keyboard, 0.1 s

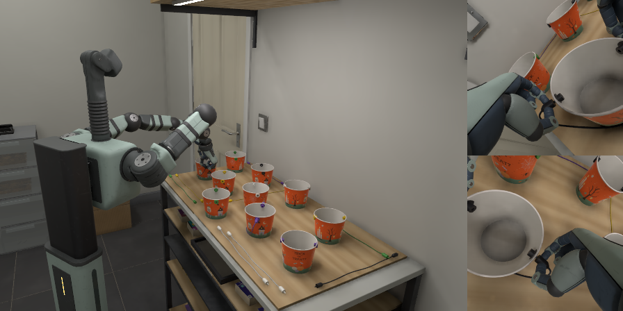R -124 593 1557, -45 87 19, 89 45 0, 2, tips 13 28 90, 16 46 92, 5 38 53, -8 36 47. L -127 592 1699, 9 98 -16, -99 7 -11, 1, tips 13 -29 90, 16 -46 92, 5 -38 53, -9 -37 47. Base. Camera 677, 1 32 95, 100 -2 0

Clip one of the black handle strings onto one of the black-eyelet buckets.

R> j3 x2 L> d1 s1 l3 x1
